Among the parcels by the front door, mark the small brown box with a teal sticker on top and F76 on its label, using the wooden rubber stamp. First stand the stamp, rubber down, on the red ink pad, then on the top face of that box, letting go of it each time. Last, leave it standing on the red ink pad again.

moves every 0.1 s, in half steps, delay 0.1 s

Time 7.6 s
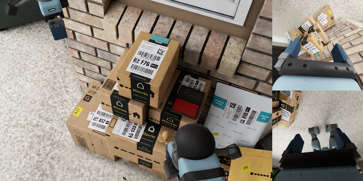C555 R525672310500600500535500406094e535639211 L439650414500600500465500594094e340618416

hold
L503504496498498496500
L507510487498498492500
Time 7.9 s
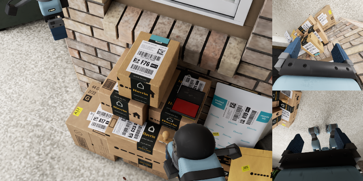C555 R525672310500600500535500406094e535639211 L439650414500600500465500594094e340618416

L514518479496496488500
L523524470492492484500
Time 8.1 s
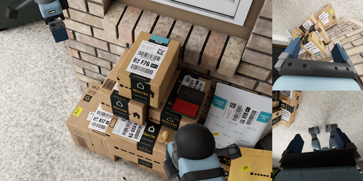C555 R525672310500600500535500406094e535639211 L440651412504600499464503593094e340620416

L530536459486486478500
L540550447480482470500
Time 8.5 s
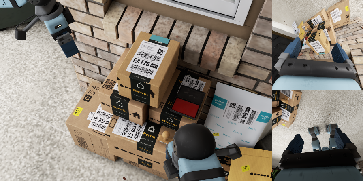C555 R525672310500600500535500406094e535639211 L448661402524596488455522587094e339629419

L555564437458468468500
L554562444455466470500
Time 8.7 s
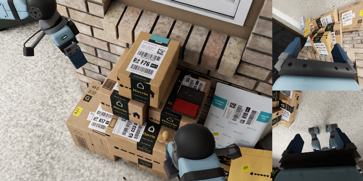C555 R525672310500600500535500406094e535639211 L454668395537590478450540577094e338633420

L550558453452466473500
L545554458449466477500
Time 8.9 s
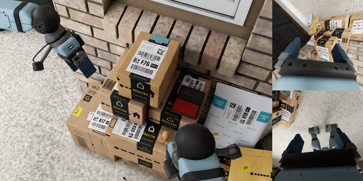C555 R525672310500600500535500406094e535639211 L460675389550581468446558561094e338635420

L544552463448464480500
L542550469449464482500
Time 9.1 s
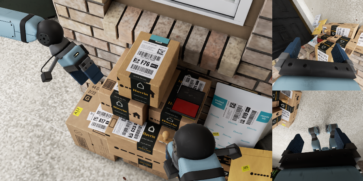C555 R525672310500600500535500406094e535639211 L465680384561569460444572541094e339637421

L540548474449466482500
L540546477449466484500
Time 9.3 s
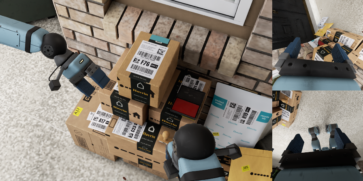C555 R525672310500600500535500406094e535639211 L470686381570556457446582518094e340640422

L539546479448464487500
L538544482448464487500
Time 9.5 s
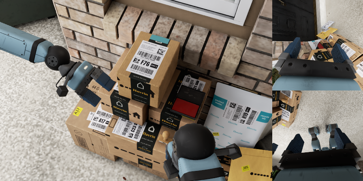C555 R525672310500600500535500406094e535639211 L474691378579544457449586494094e343644424

L532538488454470490500
L525530491463476495500
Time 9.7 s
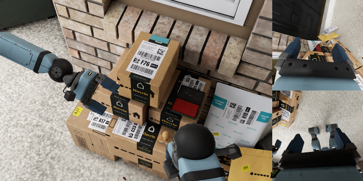C555 R525672310500600500535500406094e535639211 L478695376586532460455585471094e347651425

L520526491470478495500
L520528491470478495500e519556501
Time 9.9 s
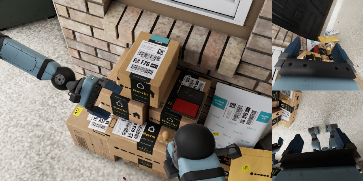C555 R525672310500600500535500406094e535639211 L481698375590525464460581456094e349656426

L528534492463472495500
L535546493454466495500
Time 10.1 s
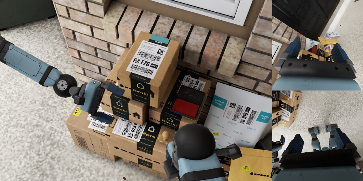C555 R525672310500600500535500406094e535639211 L483702374593519470466575443094e351662427

L541550492450462495500
L542554494451460497500
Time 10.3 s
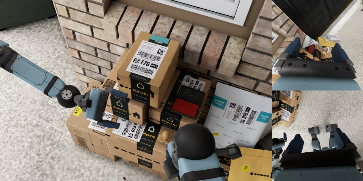C555 R525672310500600500535500406094e535639211 L488707373597513480477563426094e355673426

L540558495452458499500
L541562496453458500500
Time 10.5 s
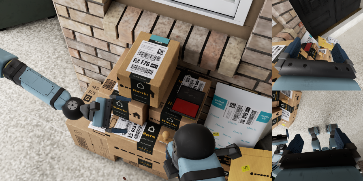C555 R525672310500600500535500406094e535639211 L492713373599509493490548413094e359686424

L544564497456456503500
L545568499457452505500
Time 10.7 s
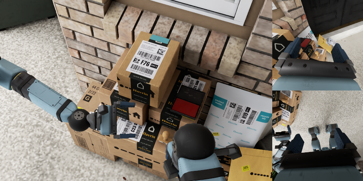C555 R525672310500600500535500406094e535639211 L497720372599510508505531405094e364699420

L547574500460450505500
L548576501464448505500
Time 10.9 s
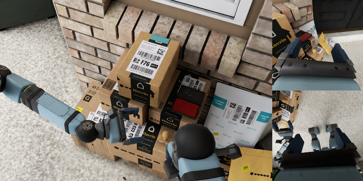C555 R525672310500600500535500406094e535639211 L502728372596514525522515404094e370712413

L548578506470446507500e571602412
L549580508475444509500e578590409
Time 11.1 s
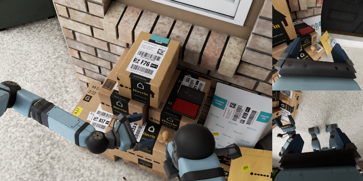C555 R525672310500600500535500406094e535639211 L507737372589521541541504409094e376725404

L545576508481444510500e581576405
L540568508486448512500e578558409
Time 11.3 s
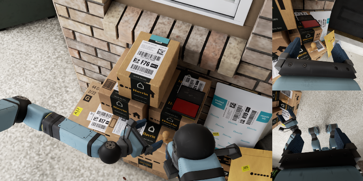C555 R525672310500600500535500406094e535639211 L513746373577529557560498420094e385735394

L532554508493458508500e567538426
L523540506497468506500e553524447
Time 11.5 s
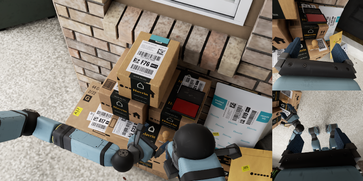C555 R525672310500600500535500406094e535639211 L517753374564535568574497433094e393742383

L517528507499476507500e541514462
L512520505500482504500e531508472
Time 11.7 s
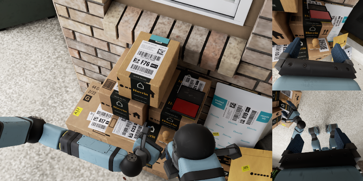C555 R525672310500600500535500406094e535639211 L519757375555537575581498441094e399745377

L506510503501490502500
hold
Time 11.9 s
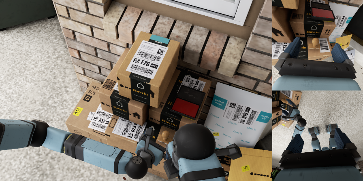C555 R525672310500600500535500406094e535639211 L520759375550537578584500446094e403746374

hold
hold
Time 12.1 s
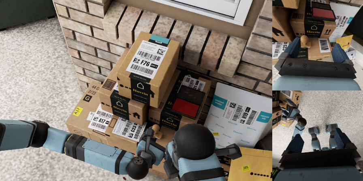C555 R525672310500600500535500406094e535639211 L520759375550537578585500447094e404746373

hold
L497506506500500500492
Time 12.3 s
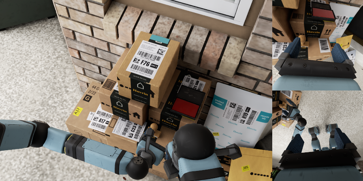C555 R525672310500600500535500406094e535639211 L520759375550537578584500446094e404746373

L493514517500500500474
L490524532
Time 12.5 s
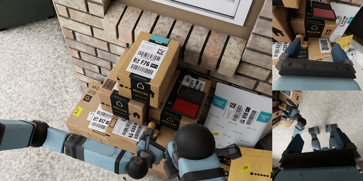C555 R525672310500600500535500406094e535639211 L520760376550537578584500446082e403746374

L490534546500500500490
L499536548e490492519
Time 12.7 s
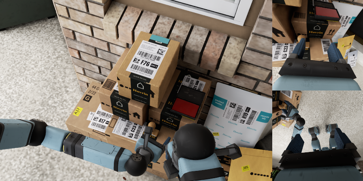C555 R525672310500600500535500406094e535639211 L519763380550537578584500446061e401746375

L507536544e501492515
L514530540e509494509
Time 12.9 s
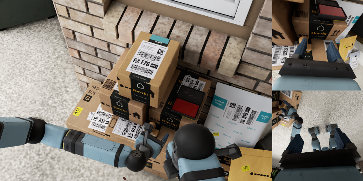C555 R525672310500600500535500406094e535639211 L519767386550537578584500446061e400745377

L516526534e512494505
L516520526
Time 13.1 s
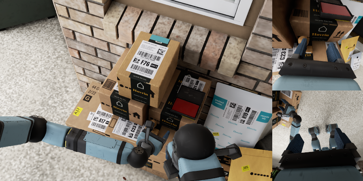C555 R525672310500600500535500406094e535639211 L521771390550537578585500447061e401744378

L511514517
L505506509
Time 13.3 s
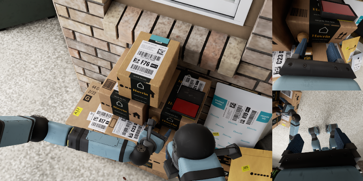C555 R525672310500600500535500406094e535639211 L523773392550537578585500447061e402744378

L502502504
L502502504500500500465
hold
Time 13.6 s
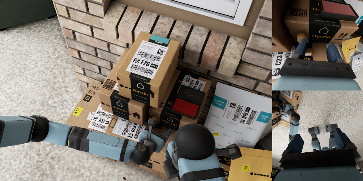C555 R525672310500600500535500406094e535639211 L523773393550537579585500447061e403744378

hold
hold
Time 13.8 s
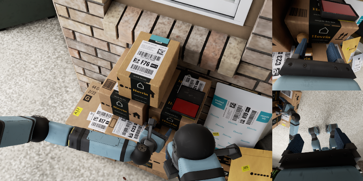C555 R525672310500600500535500406094e535639211 L523773393549537579585500447057e403744378

hold
hold
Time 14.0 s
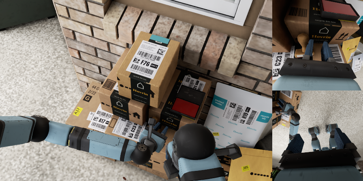C555 R525672310500600500535500406094e535639211 L523774393549537579585500447026e403744378

hold
hold
L496498493
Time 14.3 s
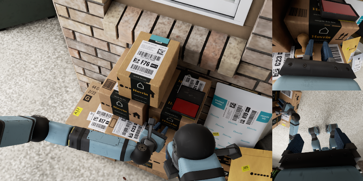C555 R525672310500600500535500406094e535639211 L523773393550537579585500447026e403743378

L489498488498500501508
L477498492496494502500
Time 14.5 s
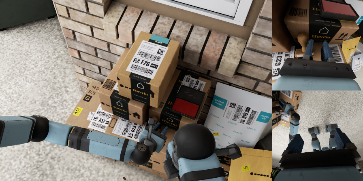C555 R525672310500600500535500406094e535639211 L523773393550537578585500447026e403744378

L467498502495488503517
L465500514493486504500
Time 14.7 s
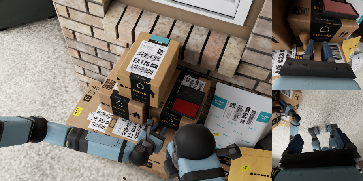C555 R525672310500600500535500406094e535639211 L520773392548539579586500448032e401744377

L468500524493486504503e484498508
L476500519495490503500
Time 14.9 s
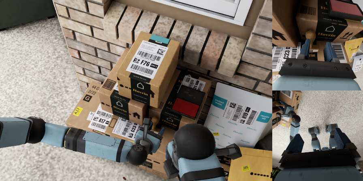C555 R525672310500600500535500406094e535639211 L516773393543541580588500453043e399745377

L486500512496492502500
L494500506
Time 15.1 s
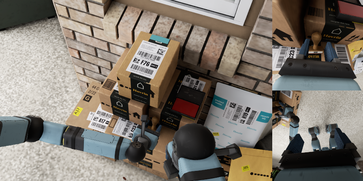C555 R525672310500600500535500406094e535639211 L514773396539544581590500456046e398744378

hold
L500500500
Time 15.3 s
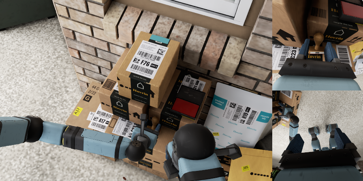C555 R525672310500600500535500406094e535639211 L513773396537544581591500458046e397745378

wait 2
L504502507
L508504516
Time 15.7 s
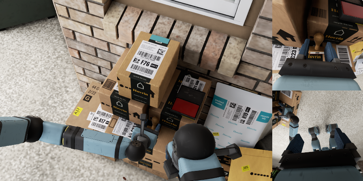C555 R525672310500600500535500406094e535639211 L513773396538544581591500458046e397745378

L510506524
L512508527
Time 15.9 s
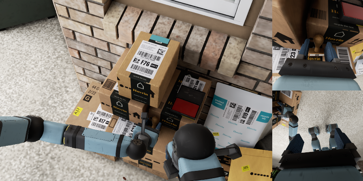C555 R525672310500600500535500406094e535639211 L514773399538544581591500458046e398744378

L510506524502500499500
L508506519
